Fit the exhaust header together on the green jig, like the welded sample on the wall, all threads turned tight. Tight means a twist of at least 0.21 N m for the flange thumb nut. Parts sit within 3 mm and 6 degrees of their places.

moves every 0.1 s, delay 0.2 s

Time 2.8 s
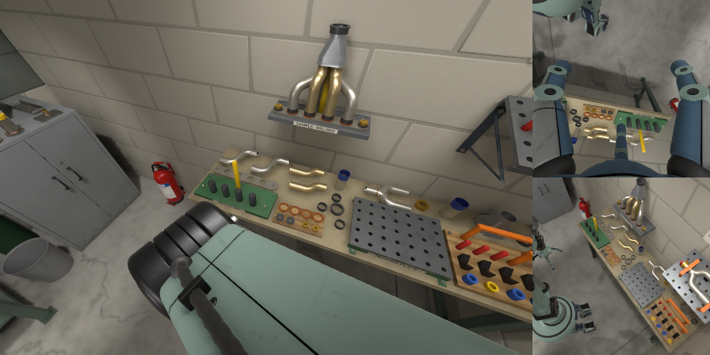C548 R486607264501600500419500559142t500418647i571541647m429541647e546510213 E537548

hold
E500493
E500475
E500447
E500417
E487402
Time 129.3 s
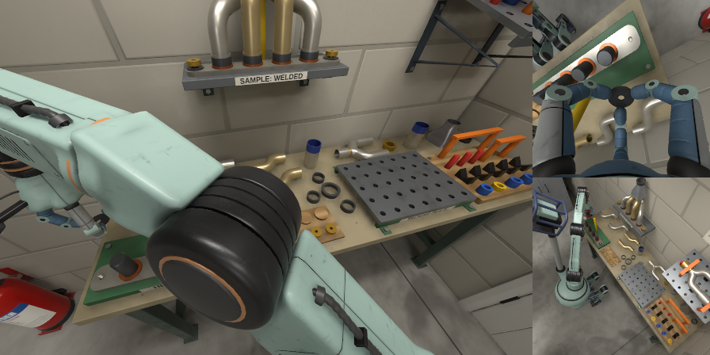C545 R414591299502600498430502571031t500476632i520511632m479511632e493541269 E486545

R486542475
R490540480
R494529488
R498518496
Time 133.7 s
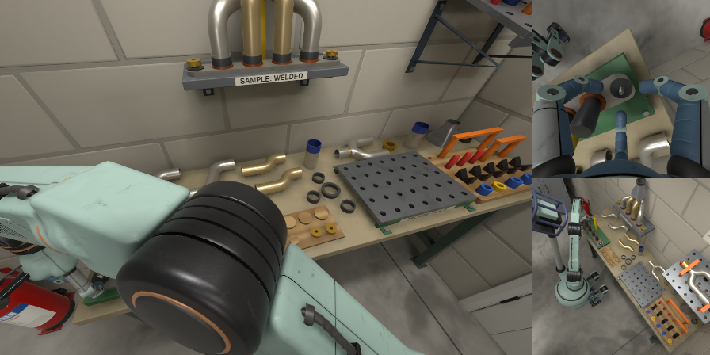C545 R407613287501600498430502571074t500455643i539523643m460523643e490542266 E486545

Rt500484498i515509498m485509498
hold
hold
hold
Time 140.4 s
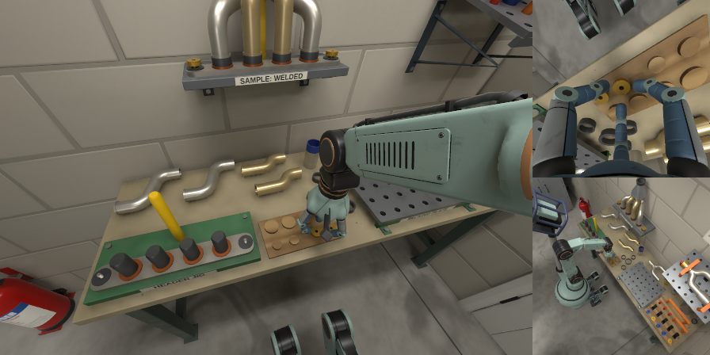C545 R535616317500600500430500571039t500472646i524514647m476514646e550510245 E486545

R500508499
hold
R500500500
hold
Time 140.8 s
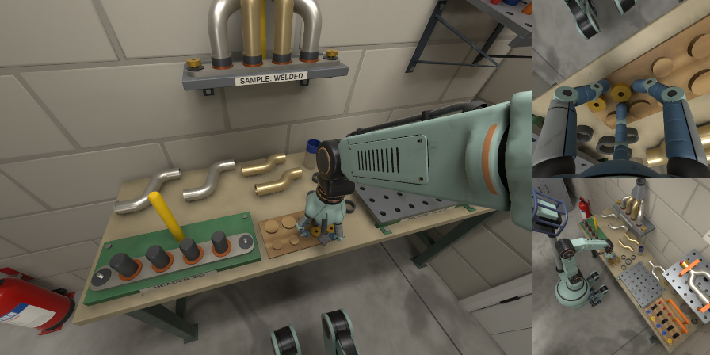C545 R535621318500600500430500571039t500472646i524514647m476514646e550510247 E486545

Rt500504500i495497500m504498500
hold
Rt500504500i495497500
Rt500504500i495497500m504498500
Rt500504500i495497499m504498500
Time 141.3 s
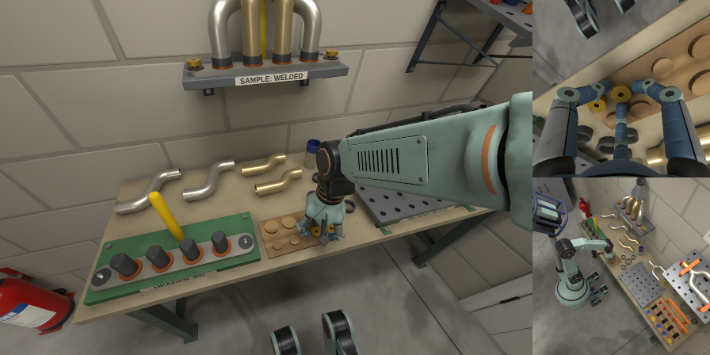C545 R535621318500600500430500571032t500476646i520511647m479512646e550510247 E486545

Rt500499500i500500499m504498500
Rt500501500i498498499m501499500
Rt500510496i488492494m510494495
Rt500518492i478487488m518489489
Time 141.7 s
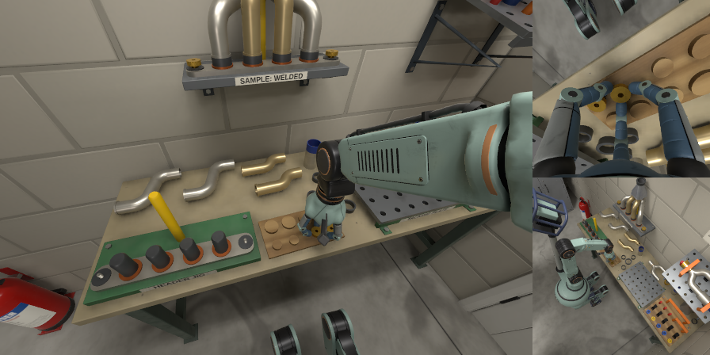C545 R535621318500600500430500571028t500477647i519511647m482511647e550510247 E486545

Rt500516493i480488489m518490490
hold
hold
R500495500
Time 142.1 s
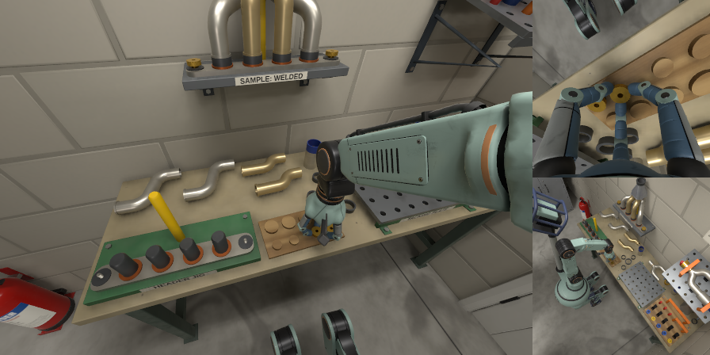C545 R535621318500600500430500571024t500479646i516510646m483509646e550510247 E486545

R498488499i482487490
R488480495500499500500
R475474491500498500500
R463474487500497500500t500516492i481487488m519491489
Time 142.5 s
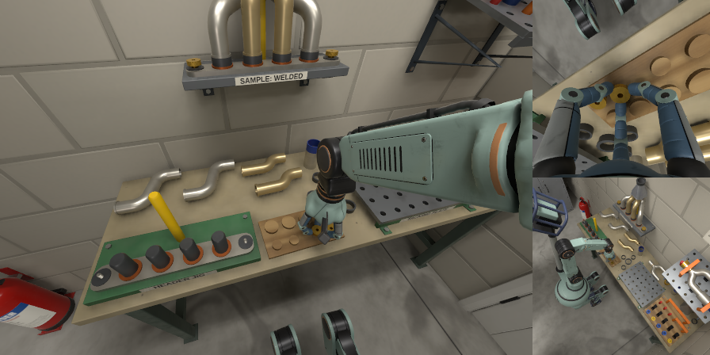C545 R534617317500600500430500571024t500479646i516510646m483509646e551510244 E486545

R455477483499495501500t500518491i479486486m521490488
R450481482499495501500t500520490i476484484m524488486
R449484483499495501500t500521490i475483483m525487485
R449485483499495501500
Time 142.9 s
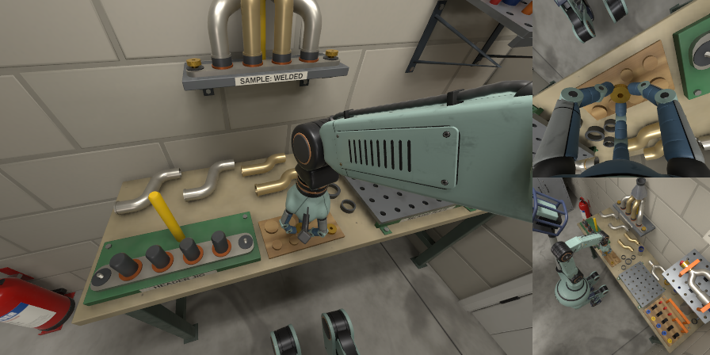C545 R517607311500600500426500567023t500479646i516510647m483509646e556510242 E486545

R449486483499495501500
R447487484499495501500
R447489484498495501500
R447490484499495501500
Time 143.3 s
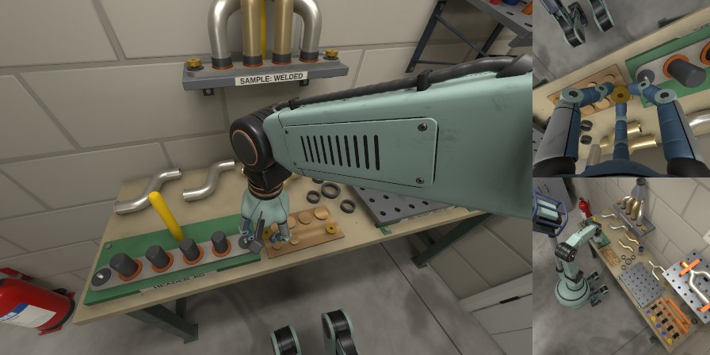C545 R495600304500600500421500561023t500479646i516510647m483509646e555511249 E486545

R446490484499495501500
R446492485499496501500
R447493485499496501500
R446494484500496501500
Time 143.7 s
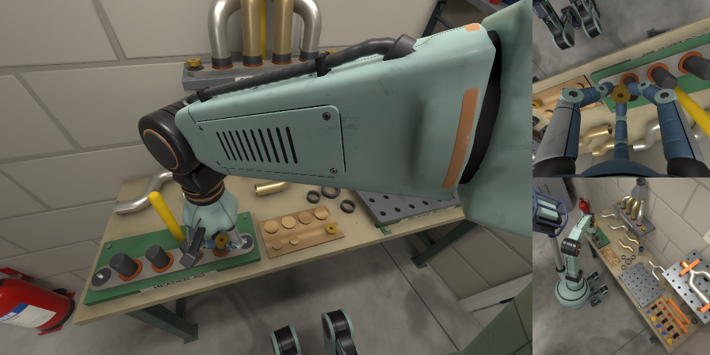C545 R472595297500600499417501555023t500479646i516510647m483509646e544513258 E486545

R446496485500496501500
R446497485500496500500
R446499486500495500500
R446502487500495501500
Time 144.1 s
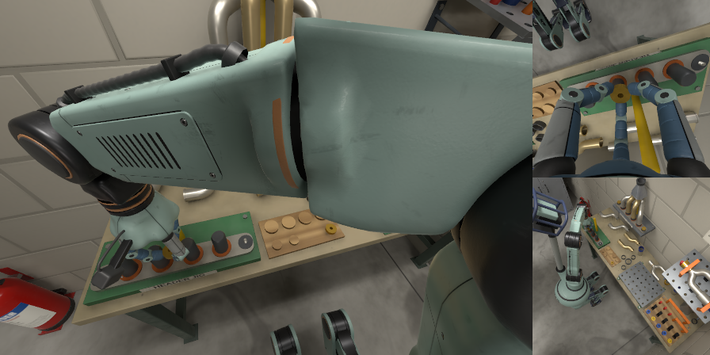C545 R448592290500600499413501550023t500479646i516510647m483509646e526518262 E486545

R446506490500495501500
R447513495500494501500
R450520501500494500500
R459528506501494500500
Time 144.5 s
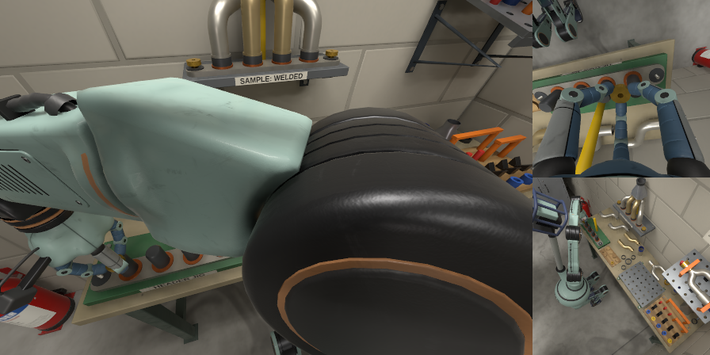C545 R424594285501600499410501543023t500479646i516510647m483509646e505529264 E486545

R470533509501494501500
R485527507
R495517503
R500507501
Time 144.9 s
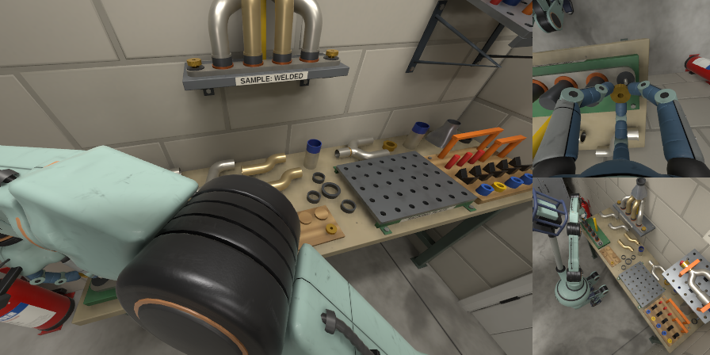C545 R408606287501600500406501535023t500479646i516510647m483509646e491541265 E486545

Rt500515493i482486489m518492491
Ri483487489m517492491
hold
R500500500i482487489
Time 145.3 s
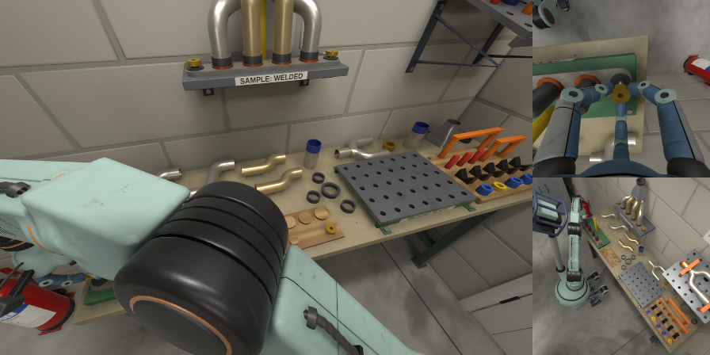C545 R407609288501600500406501535023t500479646i517509647m483510646e491541265 E486545

hold
R500500500500499500500
hold
hold
R500504500499500500500
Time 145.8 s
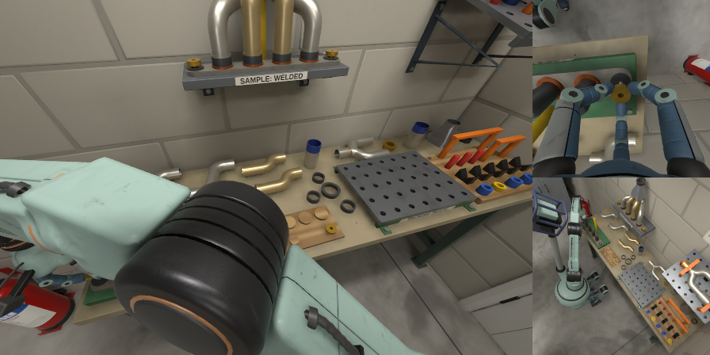C545 R407609288500600500406500534024t500479646i517509647m484510646e491541265 E486545

R500509500497500501500
R500511500
R500509500
R500506499
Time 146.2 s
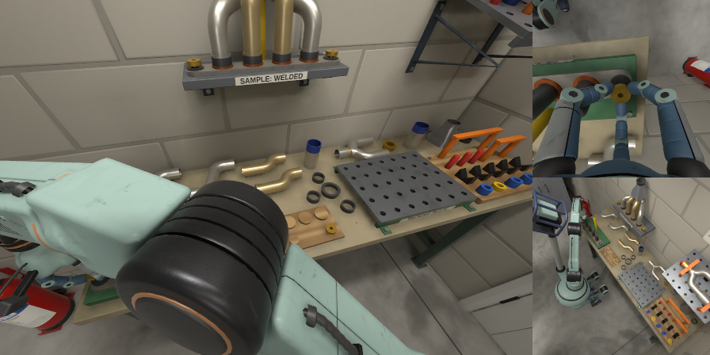C545 R407612288500600498406501535024t500479646i517509647m484510646e491541266 E486545

hold
Rt500517492i479486486m519489489
Rt500519491i476485484m521487487
Rt500515493i481488488m517490490
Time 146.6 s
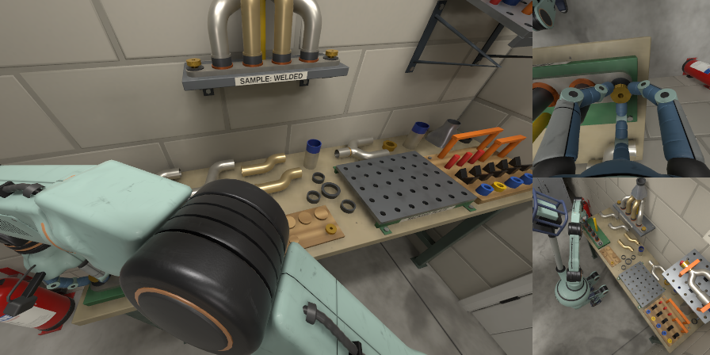C545 R407614288500600497406500534023t500479646i517509647m484510646e491541266 E486545

Rt500505498i493496497m506497497
Rt500499500i501500500m499501500
Rt500497500i503501500m498502500
Rt500495500i504502500m496503500
Rt500492500i509504499m493504500
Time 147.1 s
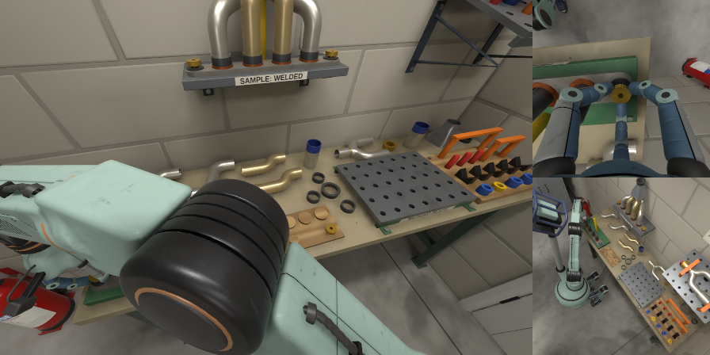C545 R407614288500600497406500534028t500477646i518511647m481511646e491541266 E486545

Rt500495501i507504500m494503501
Rt500498500i504502500
hold
hold
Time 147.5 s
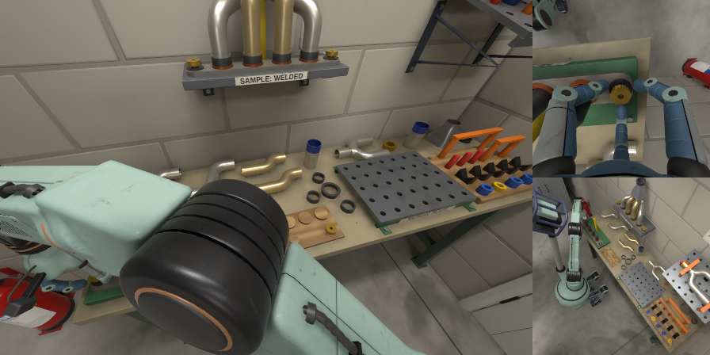C545 R407614287500600497406501534042t500471647i525514646m475515647e491541266 E486545

R501499494
R503499489
R506500490
R508500493
R508500493m503495499
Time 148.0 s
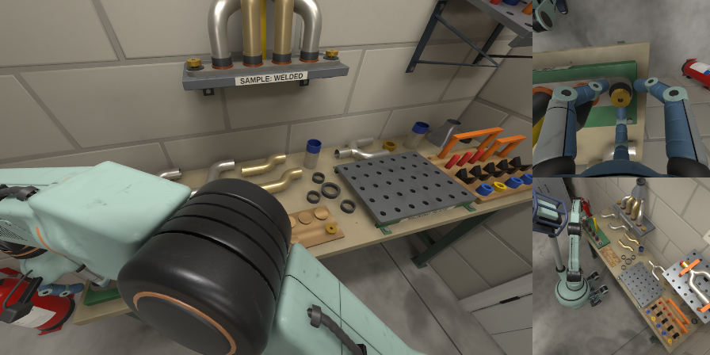C545 R408614285499600498406500534044t500471646i525514647m472517647e492539265 E486545

R507500492m506493498
R505501491m509492497
R502501490m512492497
R499501489m514494496
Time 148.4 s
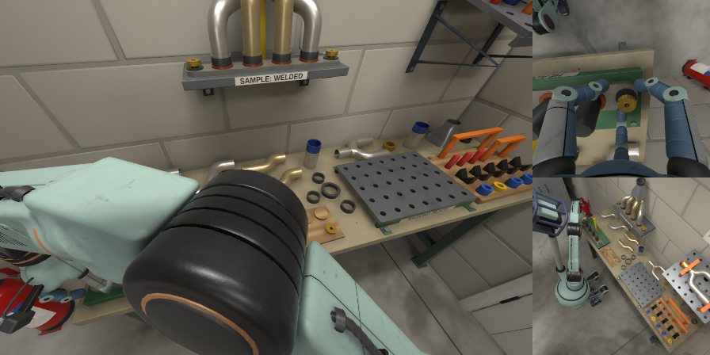C545 R411614282499600498406500535048t500471646i525514647m466518648e495536264 E486545

R496501490m516494496
R493500492m517499496
R491500494m517504497
R489500496m515509498
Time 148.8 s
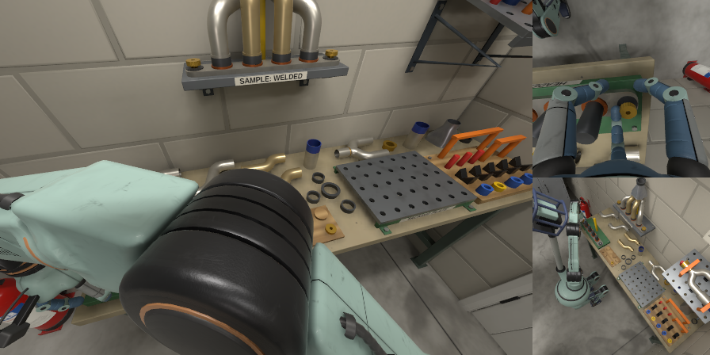C545 R411614279500600498406501535044t500471646i525514647m469505645e494536263 E486545

R489501500m509512501
R491502504m500510503
R493502506m496511504
R495503508m492511505
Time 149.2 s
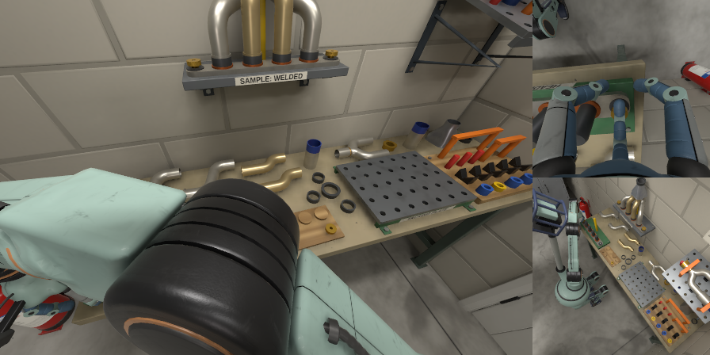C545 R407614278500600498406500535032t500471646i525514647m487508641e492539263 E486545

R497503509m488510505
R500502510m486511506
R503502510m483506505
R506502508m484503504
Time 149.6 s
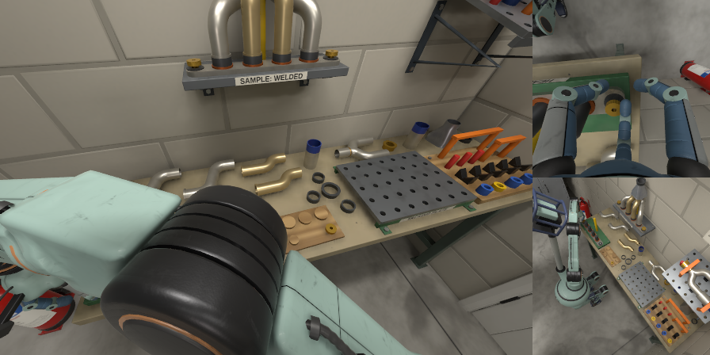C545 R406614281499600498406500534037t500472646i525514647m487517644e490541264 E486545

R508501505m488498502
R509500502m493495501
R508500500m499496500
R507500497m501494499
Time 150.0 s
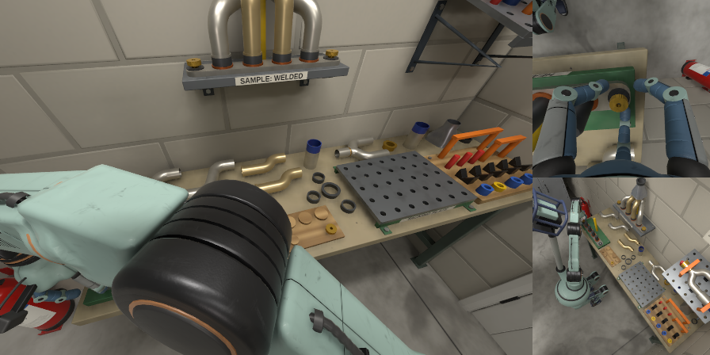C545 R408614283500600497406500534048t500471646i525514647m469523649e493539265 E486545

R507500494m503493499
R505500492m506492498
R502500491m509491497
R499500490m512492497
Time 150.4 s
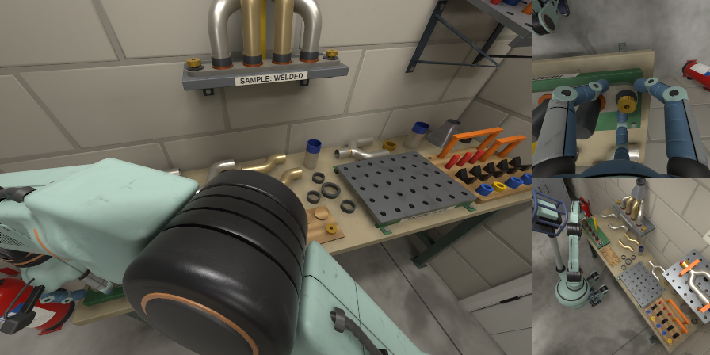C545 R411614282499600498406500534050t500471646i525514647m465520649e495536264 E486545

R496500490m515493496
R493500492m517495496
R491500494m518499496
R489500497m515504498
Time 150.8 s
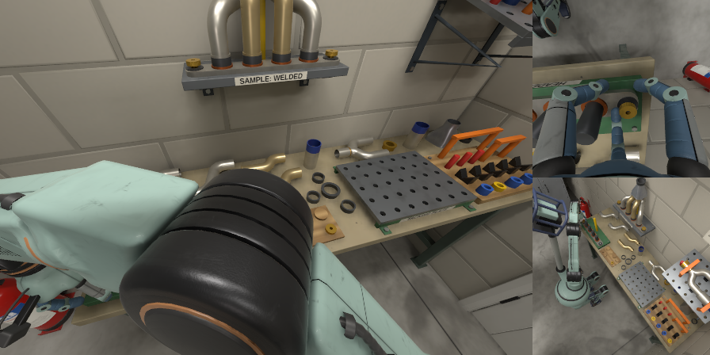C545 R411614279500600498406501535047t500471646i525514647m465507647e494536263 E486545

R489501500m512508499
R490501503m505511502
R492502505m498512504
R495503508m495514505
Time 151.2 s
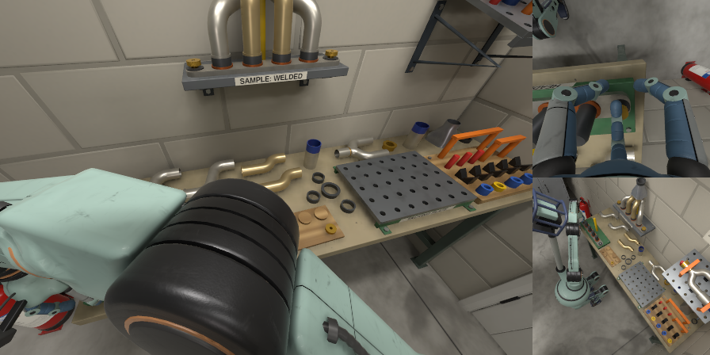C545 R408614278500600498406501535033t500471646i525514647m484504641e492539263 E486545

R497503509m491514506
R500503510m487513506
R503503510m484512506
R506502508m484508505
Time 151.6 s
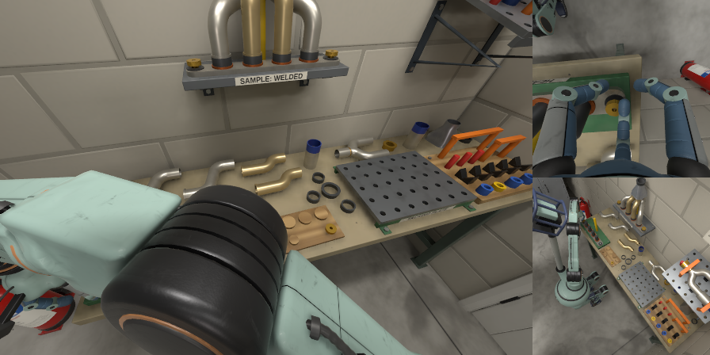C545 R406614281499600498406500534036t500472646i525514647m489516643e490541264 E486545

R507501505m487502503
R508500502m492498501
R508500500m496496500
Rm500494499
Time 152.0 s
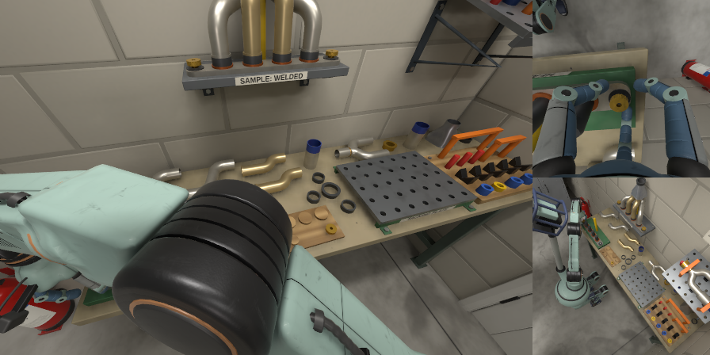C545 R408615283500600497406500534048t500472646i525514647m472526649e493539265 E486545

Rm503493499
Rm505491498
Rm505490498
R501500499m506489497
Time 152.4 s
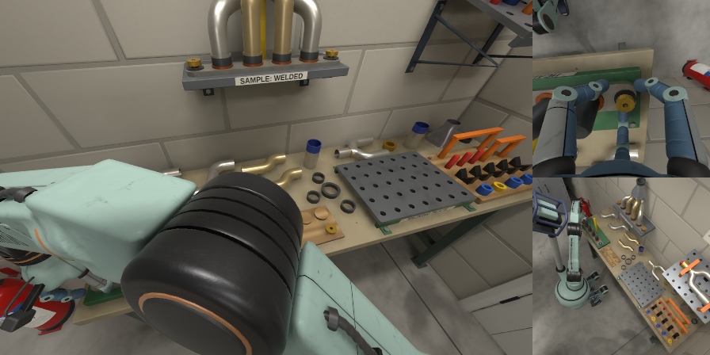C545 R410614283500600497406500534048t500471646i525514647m468522648e494538265 E486545

R503500496m508489497
R505500494m510490497
R505500492m512491497
R502499490m513493497
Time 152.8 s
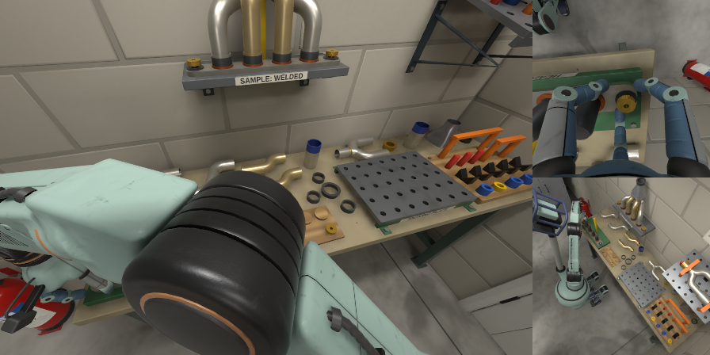C545 R411615282500600498406501534047t500471646i525514647m467514647e495537265 E486545

R499499490m512494497
R496500491m513500497
R493500493m510504498
R491501495m507507500
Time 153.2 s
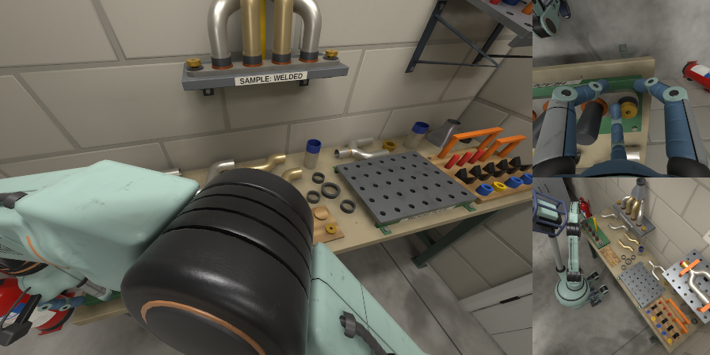C545 R411614279500600498406501535039t500471646i525514647m476504644e495536263 E486545

R490501498m502510501
R491502501m499511503
R492502504m494511504
R493502506m491513505
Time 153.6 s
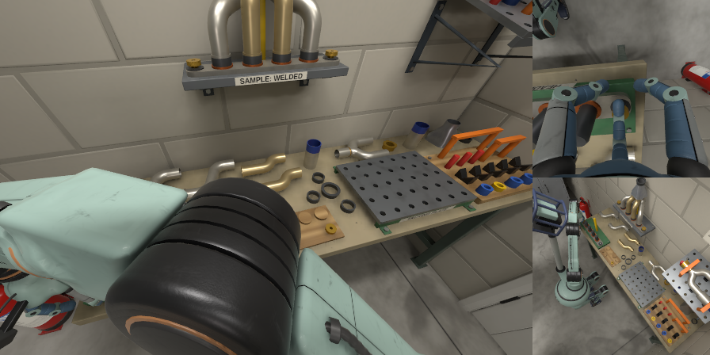C545 R408614278500600498406500535033t500471646i525514647m486506642e492538263 E486545

R495503508m487513506
R497503510m484512506
R500503510m482511506
R503503510m482508505
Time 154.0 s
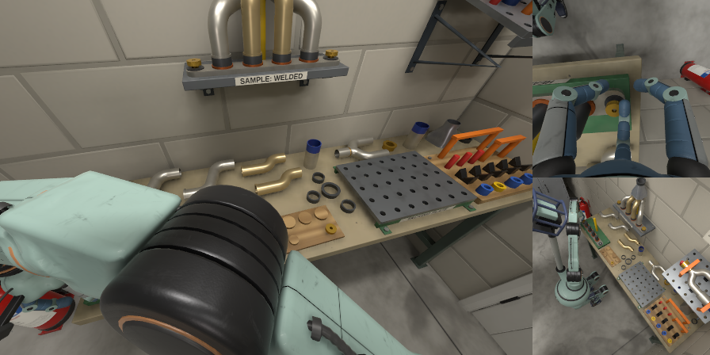C545 R406614280499600498406500534037t500472646i525514647m486517644e490540264 E486545

R506502508m487503503
R508500505m493496501
R508499502m503491498
R508500499m506492498
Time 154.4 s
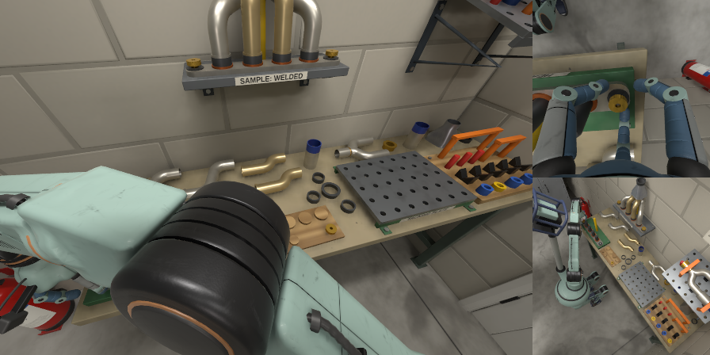C545 R408615283500600497406500534049t500471646i525514647m468523649e492540265 E486545

R507500496m507494498
R507500494m508493498
R505500491m510491497
R502500490m512491497
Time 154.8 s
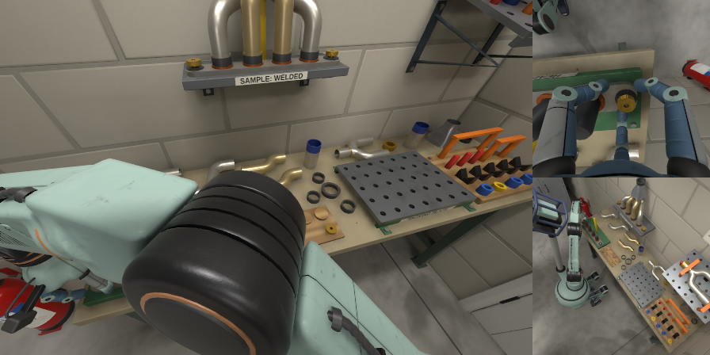C545 R411615283499600498406500534048t500471646i525514647m467520648e495537265 E486545

R498500489m515493496
R495500490m517494495
R493500491m519497495
R491500494m516502497
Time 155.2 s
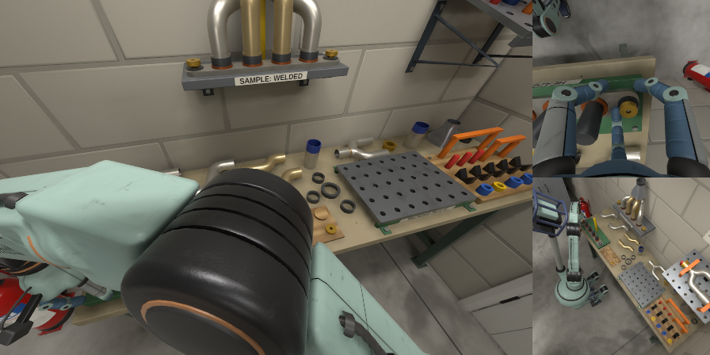C545 R411615279500600498406501535045t500471646i525514647m468506646e495536263 E486545

R489500497m514506498
R489501500m508510501
R491502503m501512503
R492502505m497514504
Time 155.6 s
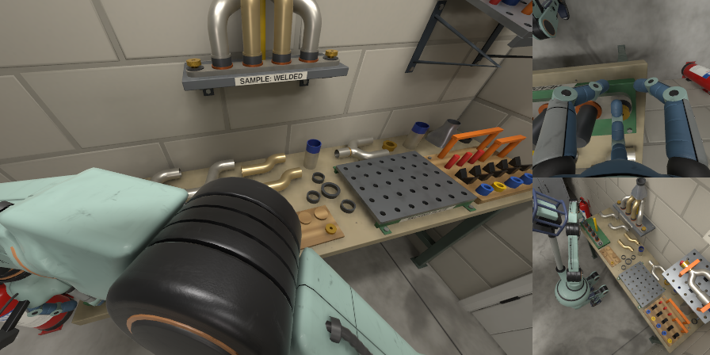C545 R408614278500600498406501535032t500471646i525514647m486503641e492538263 E486545

R495502508m493515505
R497502509m489513506
R500502509m486513506
R503502509m483507505
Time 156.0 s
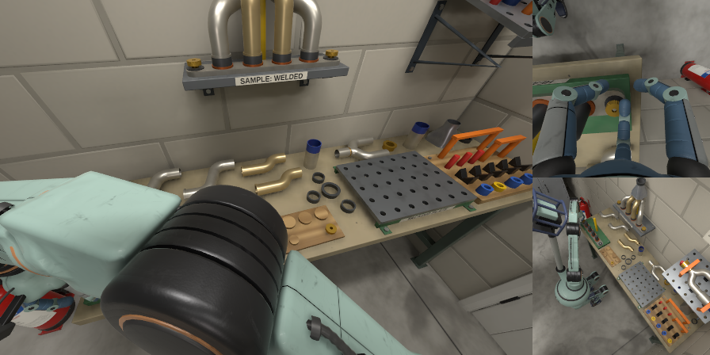C545 R406614280500600498406500534036t500472646i525514647m489517643e490540264 E486545

R506502508m485502503
R506500506m490498501
R503500510m494496501
R499500515m498495500
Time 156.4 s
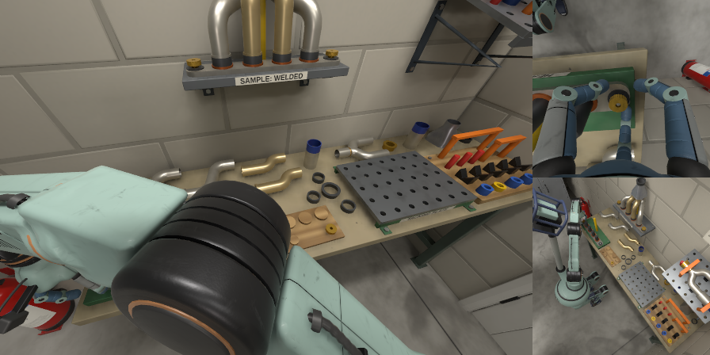C545 R408615284500600497406500534047t500472646i525514647m471524648e492540265 E486545

R498500511m503493499
R499500504m505494498
hold
Rm503498499
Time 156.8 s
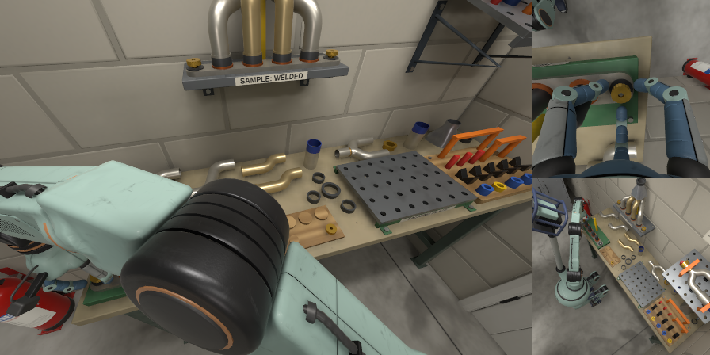C545 R407615288500600497406501534044t500471646i525514647m472517647e491542267 E486545

hold
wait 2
R501500493
R503500488
R505500489
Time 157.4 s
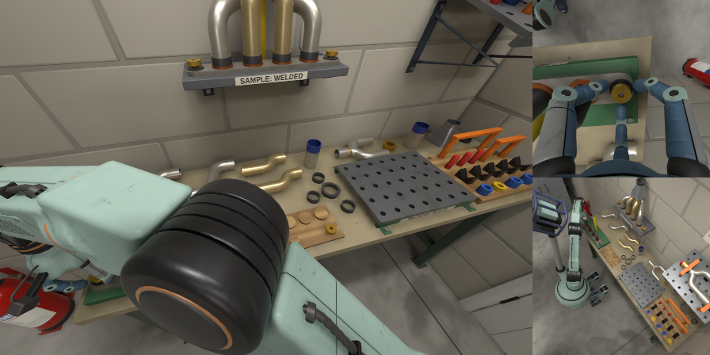C545 R408615287500600497406501534042t500471646i525514647m474515646e491541266 E486545

R507500493
R508500493m504496499
R508500492m506494499
R505501491m509492498
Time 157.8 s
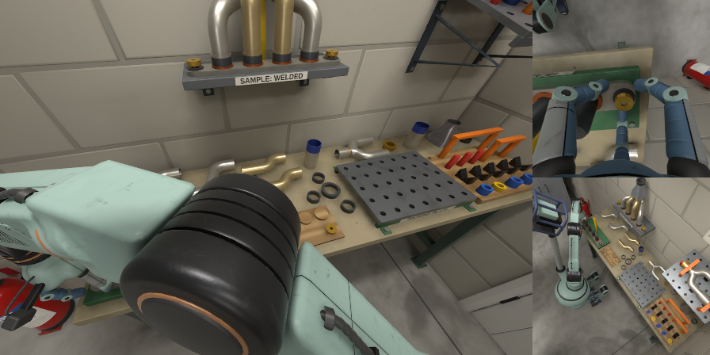C545 R410615283499600498406500534048t500471646i525514647m468520648e494538265 E486545

R502501490m512492497
R499501489m515493497
R496502489m518493496
R493502491m521496496
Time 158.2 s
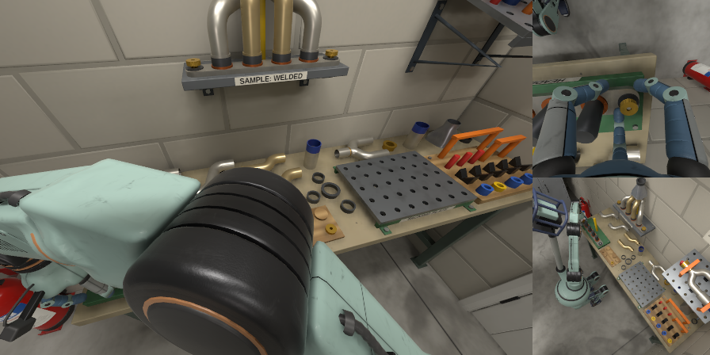C545 R412615280500600498406500535049t500471646i525514647m463513648e495536263 E486545

R491501494m520501496
R489501496m518507497
R489501500m511512499
R490502504m502513502
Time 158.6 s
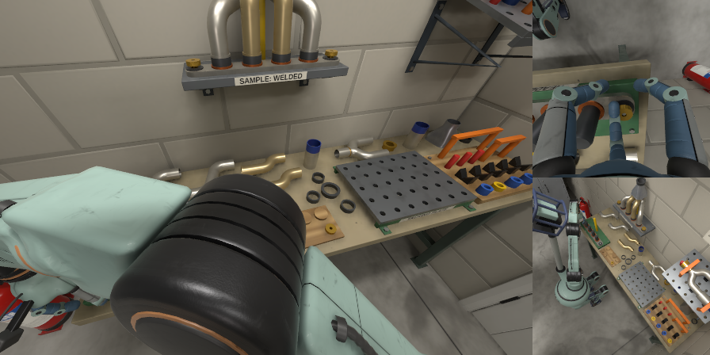C545 R409615278500600498406501535034t500471646i525514647m483502642e493537263 E486545

R493502506m496512504
R495502508m492511505
R496501508m489510505
R492502503m487509505
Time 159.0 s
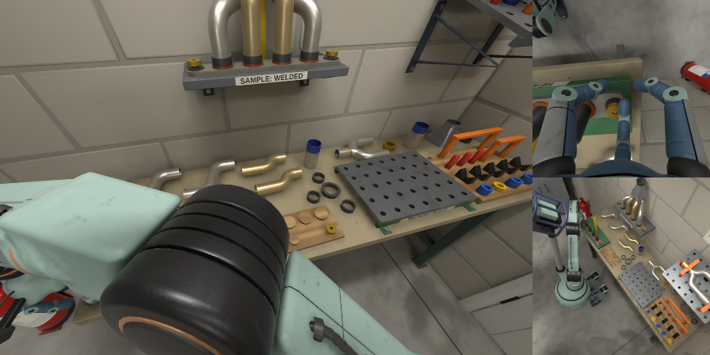C545 R406615280500600498406500534034t500472646i525514647m490514642e490540263 E486545

R490502501m487506504
R502501513m492496501
R515500526m496493499
R513499521m500496499
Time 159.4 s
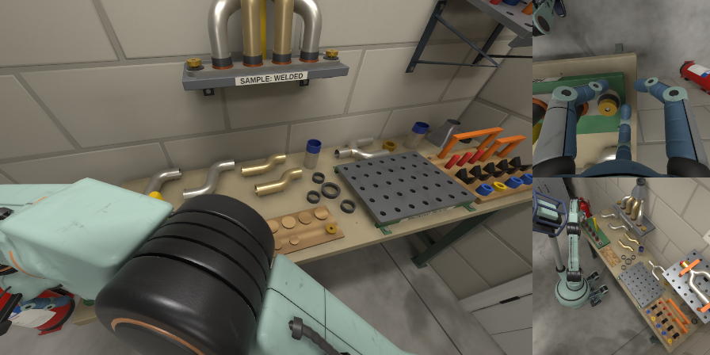C545 R404615282500600498406501534044t500472646i525514647m477522647e489543264 E486545

R505499508m500496499
Rm500498500
hold
hold
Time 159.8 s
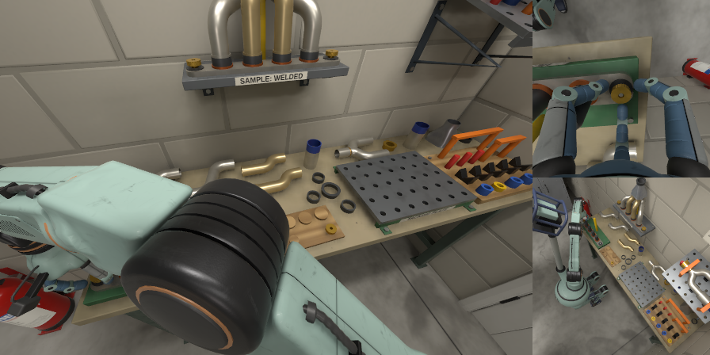C545 R408615288500600497406500534042t500471646i525514647m475515646e491541267 E486545

Rt500501499i497499499m502498499
Rt500507498i490495497m509494497
R500501500t500503500i495498499m504498499
Rt500508498i490494496m510494496
R500500500501498500500t500497502i504502502m496502502
